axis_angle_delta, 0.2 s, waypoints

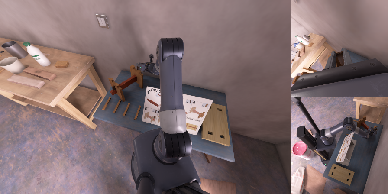R 737 11 211, 83 45 -34, 36 -88 -30, 24. Base. Camera 10 136 806, 53 -14 -83, -25 -97 0

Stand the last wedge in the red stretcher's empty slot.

position: 0.0 0.0 -0.6; rotation: 0.53 0.62 -0.58 0.1; gripper: 1.8
base: 0.0 0.0 0.0
